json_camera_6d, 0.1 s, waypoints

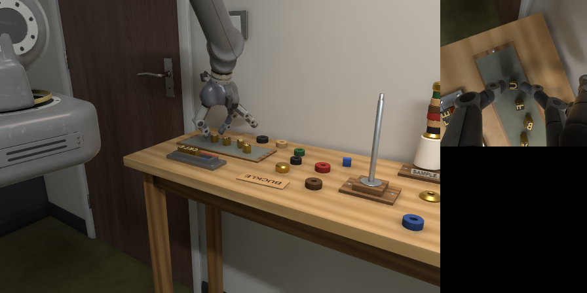R -17 -52 1083, -11 77 63, 88 -22 42, 27, tips 0 -26 176, 30 125 157, 0 24 178, -30 124 157. Camera 348, -2 -95 -32
{"arm": {"position": [-0.017, -0.052, 1.083], "rotation": [-0.465, -0.599, 0.652, 0.879, -0.223, 0.422], "gripper": 0.027, "thumb": [0.000, -0.026, 0.176], "index": [0.030, 0.125, 0.157], "middle": [0.000, 0.024, 0.178], "ring": [-0.030, 0.124, 0.157]}}

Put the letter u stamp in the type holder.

{"arm": {"position": [-0.016, -0.042, 1.086], "rotation": [-0.461, -0.597, 0.656, 0.881, -0.218, 0.420], "gripper": 0.017, "thumb": [0.000, -0.021, 0.176], "index": [0.030, 0.124, 0.157], "middle": [0.000, 0.020, 0.178], "ring": [-0.030, 0.124, 0.157]}}
